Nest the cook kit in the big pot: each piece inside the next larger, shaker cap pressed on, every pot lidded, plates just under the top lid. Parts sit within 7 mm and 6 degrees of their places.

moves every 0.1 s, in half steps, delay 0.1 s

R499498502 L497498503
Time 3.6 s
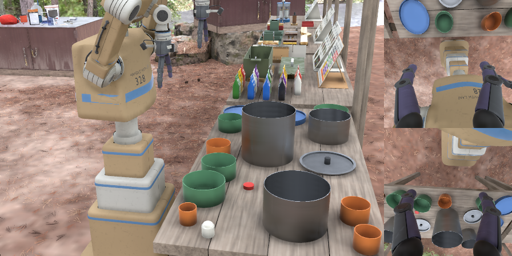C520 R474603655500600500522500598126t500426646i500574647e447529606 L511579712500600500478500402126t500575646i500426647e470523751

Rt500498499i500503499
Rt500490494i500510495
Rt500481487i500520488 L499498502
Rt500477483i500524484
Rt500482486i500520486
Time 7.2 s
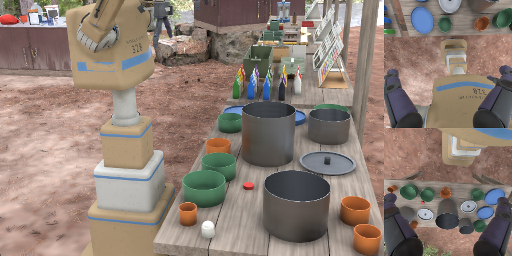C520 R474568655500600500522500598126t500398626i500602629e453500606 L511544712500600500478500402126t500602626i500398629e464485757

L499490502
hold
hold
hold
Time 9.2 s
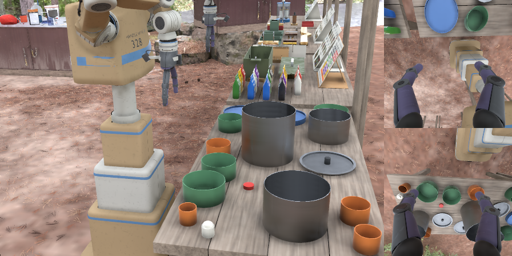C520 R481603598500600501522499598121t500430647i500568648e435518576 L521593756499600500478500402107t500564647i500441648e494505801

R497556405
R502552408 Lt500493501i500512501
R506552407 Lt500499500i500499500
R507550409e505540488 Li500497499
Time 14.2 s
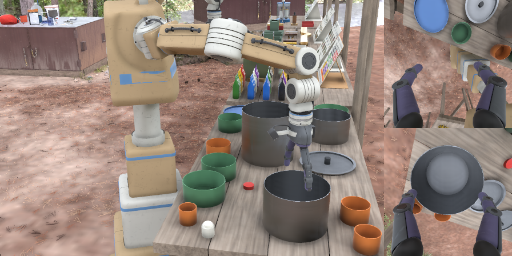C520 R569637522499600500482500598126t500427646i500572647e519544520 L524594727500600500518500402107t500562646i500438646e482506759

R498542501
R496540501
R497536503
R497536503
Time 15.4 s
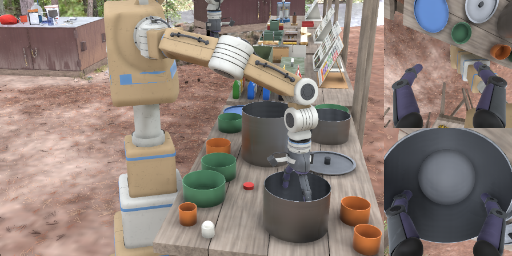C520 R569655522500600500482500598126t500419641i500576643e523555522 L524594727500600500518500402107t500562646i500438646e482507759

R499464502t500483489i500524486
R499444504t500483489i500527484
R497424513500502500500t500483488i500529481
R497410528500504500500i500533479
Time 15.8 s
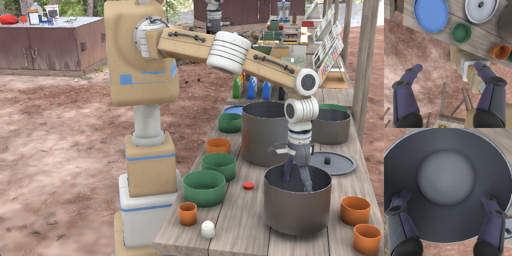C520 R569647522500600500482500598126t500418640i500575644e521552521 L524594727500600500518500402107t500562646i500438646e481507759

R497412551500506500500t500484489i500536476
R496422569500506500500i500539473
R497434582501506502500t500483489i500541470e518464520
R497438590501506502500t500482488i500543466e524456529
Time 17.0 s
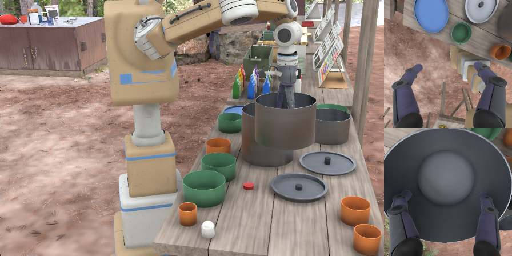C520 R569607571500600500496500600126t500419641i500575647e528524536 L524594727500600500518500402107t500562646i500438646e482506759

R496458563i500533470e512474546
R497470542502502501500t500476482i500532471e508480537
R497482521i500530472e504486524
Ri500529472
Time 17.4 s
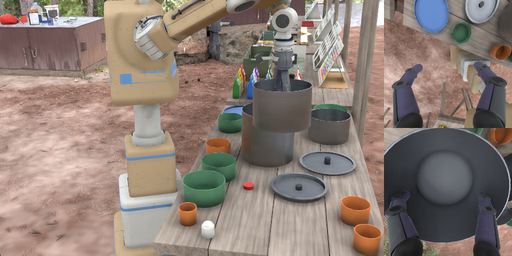C520 R568600582500600500499500600126t500416639i500572649e530517546 L524594728500600500518500402107t500562646i500438646e482506759

Ri500530472
R498496499i500531471
Rt500480485i500531471
Ri500531471
Rt500481486i500531471
Ri500531471
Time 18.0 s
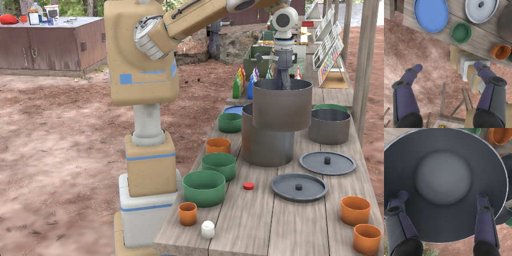C520 R569600582500600500499500600126t500414637i500570650e530517546 L524594727500600500518500402107t500562646i500438646e482506759

Rt500482487i500531471
Ri500531471
Rt500483487i500531471
Rt500483488i500531471
Ri500531471
Ri500531471
Rt500483488i500531471
Rt500483488i500531471
Ri500530472
Ri500530472
Ri500530472
Ri500530472
Ri500530472
Ri500530472
R497496505t500482487i500530471
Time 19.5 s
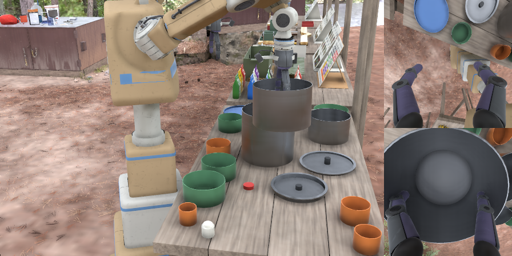C520 R569600582500600500499500600126t500415638i500571650e530517546 L524594727500600500518500402107t500562646i500438646e482506759

R496496524i500530472
R497494549i500530472
R497494575498500501500i500530472
R497496596t500481487i500530472
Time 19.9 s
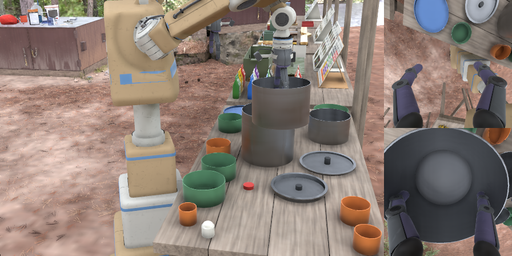C520 R569600592500600500499500600126t500415638i500571650e533516553 L524594727500600500518500402107t500562646i500438646e482506759

R496496607i500530472
R496496607i500530472
R497496602500500500500i500530472e511498601
R497494604t500481486i500530472
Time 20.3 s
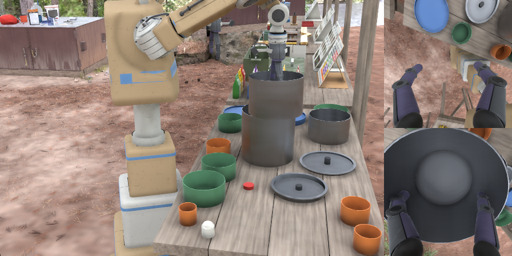C520 R569600614499600499499501600126t500415639i500571650e537516573 L524594728500600500518500402107t500562646i500438646e482506759

R496494600499500498500i500530472e496502607
R495498597t500480486i500530472e487504605
R499502579500500500500i500530472
R499508556500500500500i500530472
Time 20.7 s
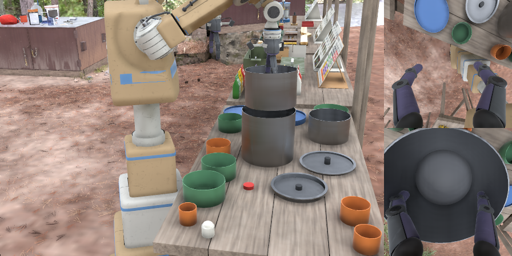C520 R568600634499600498499502600126t500415639i500571649e535517590 L524594728500600500518500402107t500562646i500438646e482506759

R498522532i500530472
R497532513t500480485i500530472
R498534507i500530472
R496534509i500530472
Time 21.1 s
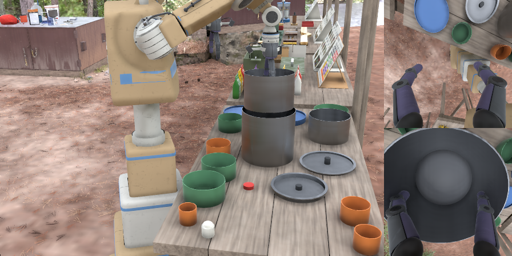C520 R568607641499600498500502600126t500415638i500571650e535523600 L524594728500600500518500402107t500562646i500438646e482506759

R498546499508500500500i500530472
R496560486515500500500i500530472
R498566484514500498500i500530472
R496570486508500500500i500530472
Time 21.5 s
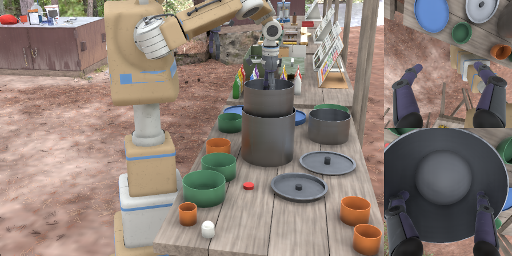C520 R569620640499600505499495600126t500415638i500571650e540530593 L524594728500600500518500402107t500562646i500438646e481506759

R496572493i500530472
R498570499i500530472
R498572499t500481486i500530472
R498572499i500530472
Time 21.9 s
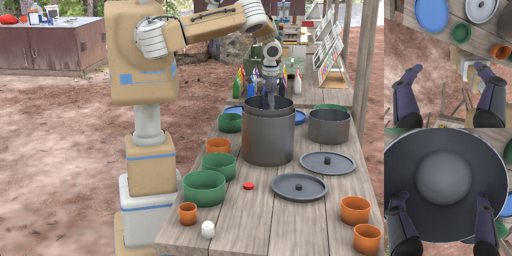C520 R568634640499600506500494600126t500415638i500571650e543539592 L524594728500600500518500402107t500562646i500438646e481507759

R497572497t500481487i500530472
R497566497t500494498i500506491
R496550493498500499500t500505505i500501495
R497536490495500497500t500509507i500500497
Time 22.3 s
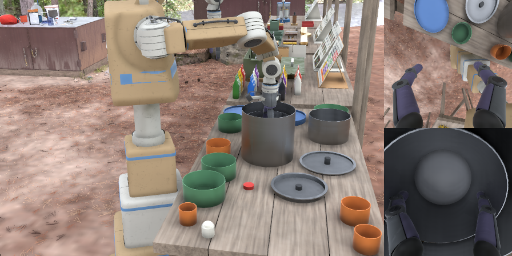C520 R568650639499600506499494600126t500413638i500569648e543550595 L524594728500600500518500402107t500562646i500438646e481506759

R499518490493500498500t500515507i500501500
R499506488491500498500t500516507i500481505
Rt500523507i500463504
R498496494498500499500t500501500i500501499
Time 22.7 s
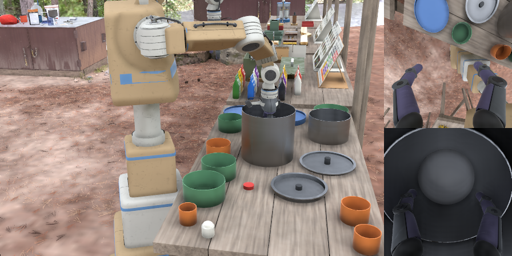C520 R569654638500600501499499600115t500430647i500562649e542554598 L524594728500600500518500402107t500562646i500438646e481506759

Rt500499499i500506499
Rt500493496i500521496
Rt500498498
hold
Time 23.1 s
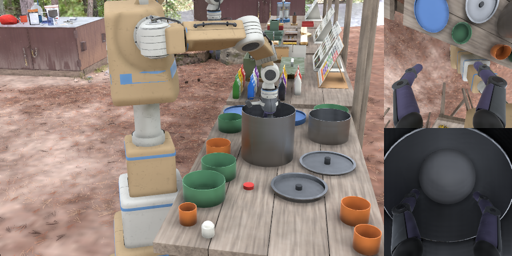C520 R569654637500600500499500600114t500432647i500563648e542554598 L524594728500600500518500402107t500562646i500438646e482506759

R497498497
R496498493
hold
hold
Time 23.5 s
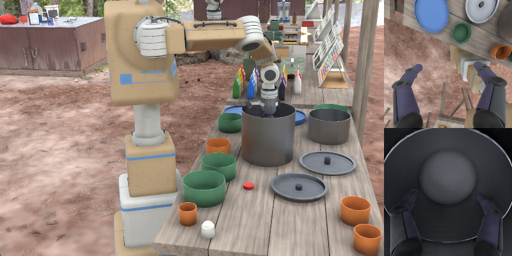C520 R568654637500600500499500600120t500431646i500568646e542554598 L524594728500600500518500402107t500562646i500438646e481507759

hold
R497492497t500497500i500504500 L502510516500490500500
R497484497t500503500i500494500 L507524533500478500500
R499466498t500514500i500487500 L510534545500470500500
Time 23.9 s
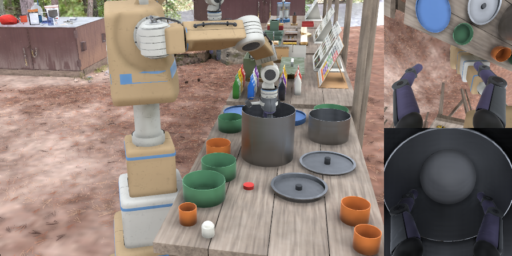C520 R568653637500600500499500600124t500429646i500570646e542553598 L524596730500600500523500403107t500562646i500438646e482507760

R499446498t500513500i500488500 L510540553502466499500
R497424497t500509500i500489500 L510540553502466499500
R497404495t500505500i500495500 L512540553501464498500e508546529
R497400495t500504500i500495500 L512538553501466498500e508552529
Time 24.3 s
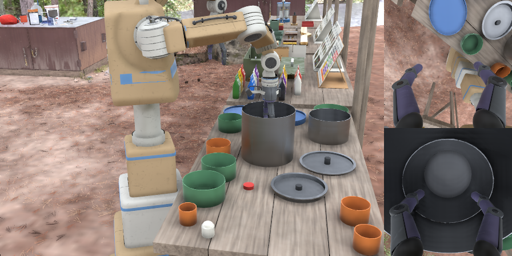C520 R569640637501600500499500600095t500443646i500555647e543546595 L527605742499600500547500411107t500562646i500438646e482514765

R497404490t500501500i500499500 L511538555500466500500
R502416470t500502501i500487500 L511540555500466500500
R505436451t500501500i500498500 L512538553501466498500
R509458427t500506500i500490500 L514538550501466498500e508538512
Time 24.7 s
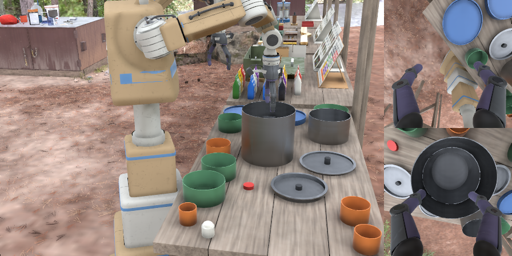C520 R569621633501600500499500600084t500446647i500548647e542533590 L530615755499600499568500426107t500562646i500438646e483523771

R512474408t500502499i500504500e498476432 L512538551502466499500e509542512
R516484396i500504500e497480426 L510540553502464499500
R514486397 L513540555502464499500e510540508
R512488406t500499500 L513538555501466498500e514542505
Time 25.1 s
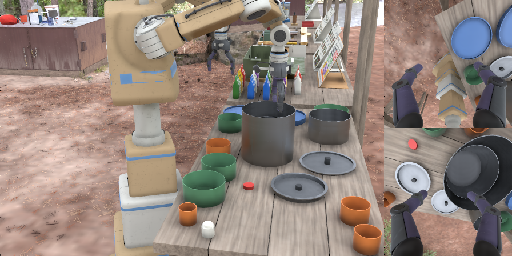C520 R573616611500600500499500600084t500449646i500550647e541526570 L534625768499600499586500450107t500562646i500438646e484534774

R512488414 L510538553502466499500
R509490427 L513538555502466499500
R507492448 L512538553501468498500e519540495
R503496472 L510532545501472498500e517542495
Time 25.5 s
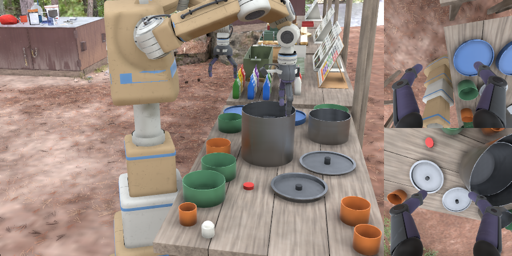C520 R575614597500600501499499600085t500449646i500551647e539525561 L536633779499600500595501470107t500562646i500438646e487539774

L506524536502476499500e519532493
R497498497 L503512518e516514491
L499502504501496498500
L499496496
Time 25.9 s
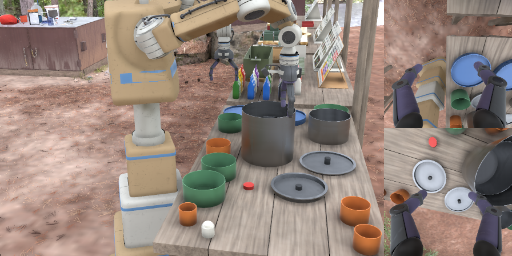C520 R576614595500600500499500600085t500449646i500551647e538525559 L538638785500600500599500483107t500562646i500438646e489546773

L497496495500500500500
L497496497
hold
hold
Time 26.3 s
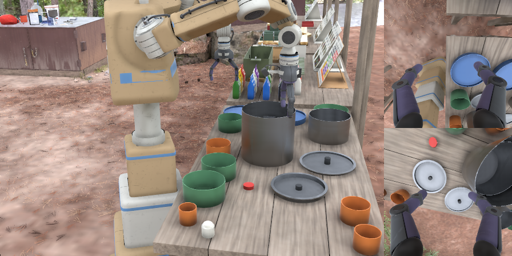C520 R576614595500600500499500600085t500449646i500551647e539525559 L538638785500600500599500483107t500562646i500438646e489545773

B500501496
B500504488
B500507478
B500510469
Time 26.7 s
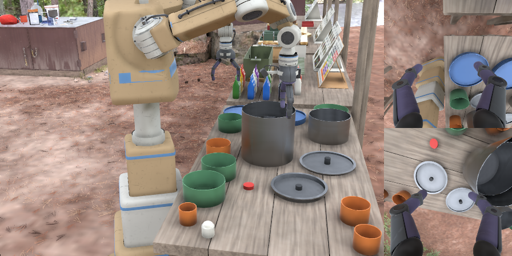C520 R574614592500600500503500600085t500449646i500551647e535525557 L543638783500600500598500480107t500562646i500438646e493545773

B500512462
B501515454
B501517445
B501519439
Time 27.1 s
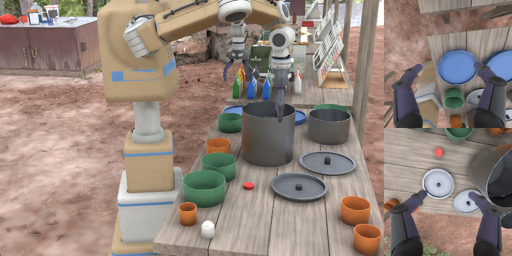C520 R566614584500600500514500599085t500449646i500551647e526525554 L557638778500600500595500469107t500562646i500438646e505545774

B501521434
B501523428
B501524423
B501525421
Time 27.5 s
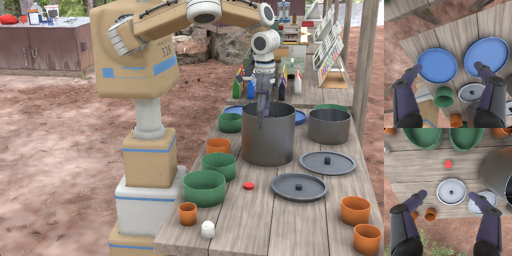C520 R551614572500600500534500594085t500449646i500551647e507525551 L581638764500600500587500450107t500562646i500438646e528545770

B501526418
B502526417
B502527416
B502527417
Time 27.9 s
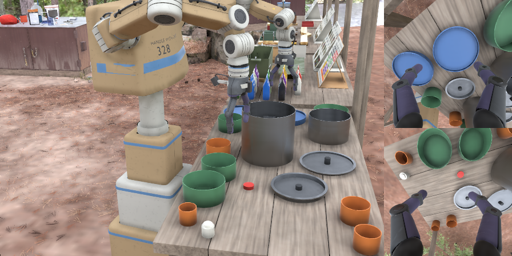C520 R527614561500600500558500581085t500449646i500551647e476525553 L609638737500600500570500428107t500562646i500438646e562545756

B501525420
B501524424
B501524425
B501522430
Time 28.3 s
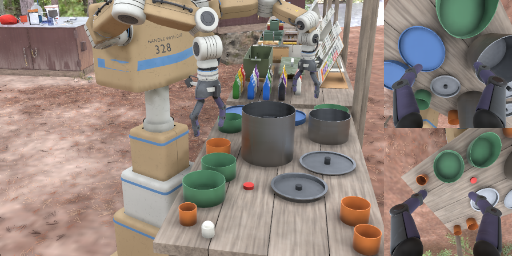C520 R508614557500600500574500567085t500449646i500551647e459525559 L624638713500600500554500416107t500562646i500438646e579545743

B501520437
B501518443
B501515451
R496498501 B500513458
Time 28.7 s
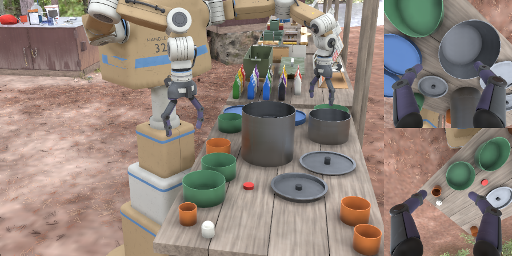C520 R488614557500600500586500551085t500449646i500551647e438525571 L633638686500600500535500406107t500562646i500438646e598545722

B500511466
B500509474
B500505484
B500502492
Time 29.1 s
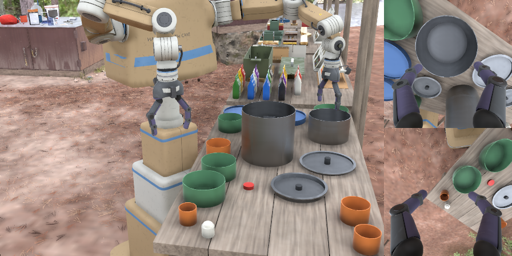C520 R481614559500600500590500545085t500449646i500551647e433525576 L636638676500600500528500404107t500562646i500438646e603545715

hold
hold
hold
hold
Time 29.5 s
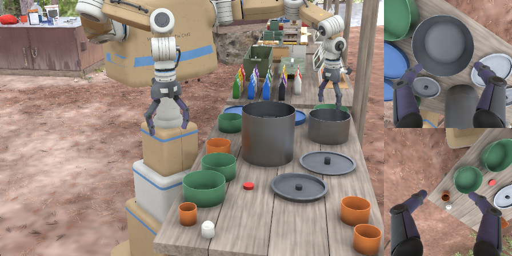C520 R480614559500600500590500544085t500449646i500551647e432525576 L635638675500600500527500404107t500562646i500438646e604545714

L506512513
L514530523
L512542522e502538493
L508544514
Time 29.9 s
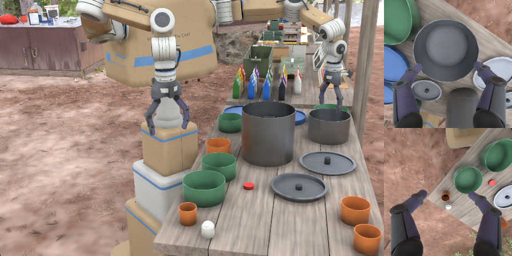C520 R480614559500600500590500544085t500449646i500551647e432525576 L638644678500600500527500404107t500562646i500438646e604550714

L502544508
L499540502
L496536501
L494536502
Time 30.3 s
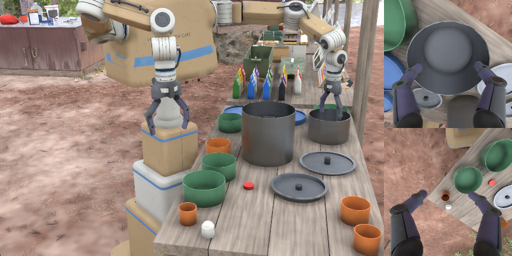C520 R480614559500600500590500544085t500449646i500551647e432525576 L639652679499600500527500404107t500562646i500438646e604555712

L496532501
L496526501t500506500i500495500
L496514501t500516498i500483498
Lt500515498
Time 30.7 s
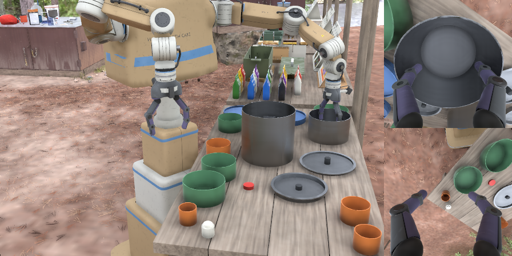C520 R480614559500600500590500544085t500449646i500551647e432525577 L639660679500600500527500404120t500569646i500432646e603560710

Lt500510498
Lt500509496i500490496
L496492501t500511495i500488495
L496484501t500512494i500486494
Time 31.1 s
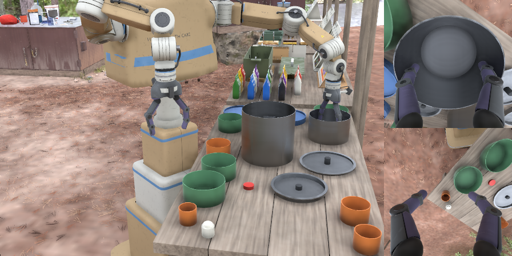C520 R480614559500600500590500544085t500449646i500551647e432525577 L639660679500600500527500404124t500572646i500431648e603560710

L496460501t500513494i500483493
L496436501500502500500t500514493i500481491
L496416501500512500500t500513493i500479490
L494406502500524500500i500477489
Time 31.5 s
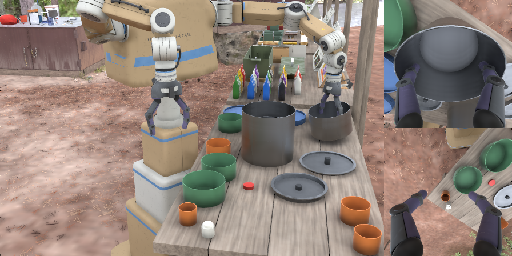C520 R481614559500600500590500544085t500449646i500551647e432525576 L639648679500600500524500403124t500573645i500432648e604553714

L489402499500534500500t500512495i500475488
L481404497500538500500t500510496i500473487
L464410491500538500500t500509496i500471485
L448418485500538500500i500471484
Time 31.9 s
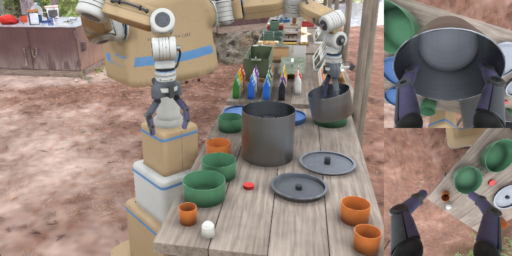C520 R480614559500600500590500544085t500449646i500551647e432525576 L637631678500600499501499400124t500571646i500430648e604544718

L435426480502538501500t500511496i500470483
L430430479502538501500t500512495i500470482e489452497
L430434478501538502500i500469481e486450495
L425436477501538502500t500512495i500470481e483448492
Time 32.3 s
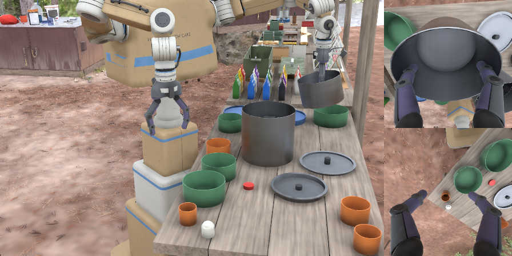C520 R480614559500600500590500544085t500449646i500551647e432525576 L624616674501600500473500404124t500568647i500427647e603534721

L421446476501538502500t500514494i500469480e484454486
L416454473500538500500i500469480e485460481
L412468472501538502500t500515494i500468480e485468475
L412480472501536502500i500468479e481468468
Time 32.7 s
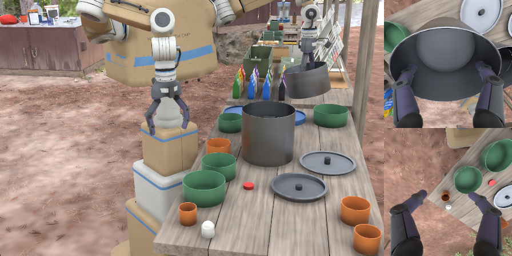C520 R480614559500600500590500544085t500449646i500551647e432525576 L608606668501600500447500415123t500566647i500426645e599524721

L423488475501530502500t500516494i500467479e483472467
L443492482501522502500i500467478
L467496492501512502500
Lt500518493i500467478
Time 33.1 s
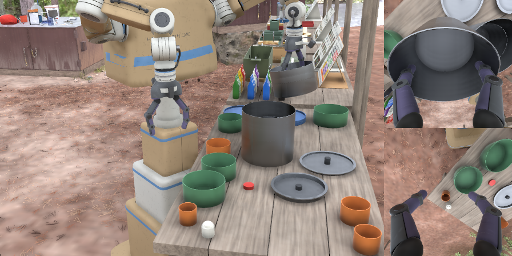C520 R480614559500600500590500544085t500449646i500551647e432525576 L593604664500600500431501428124t500565648i500424645e596518715

L496496501i500467477
L498496501t500519492i500467477
Lt500520491i500467476
Lt500521491i500466476
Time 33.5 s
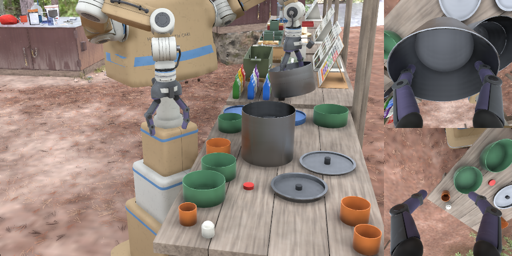C520 R480614559500600500590500544085t500449646i500551647e432525576 L593604663500600500431500428124t500564648i500424645e596518715

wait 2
Lt500522490
hold
Lt500522490
Lt500523490
hold
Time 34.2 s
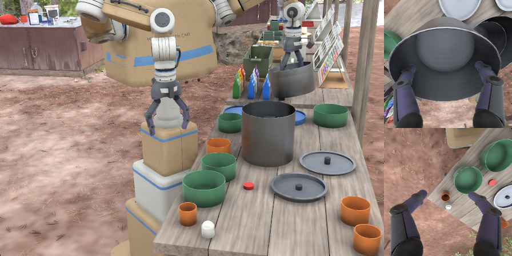C520 R480614559500600500590500544085t500449646i500551647e432525576 L593604663500600500431500428123t500565648i500425646e596518715

Li500464475
Li500464474
hold
Li500463472
hold
Li500462470
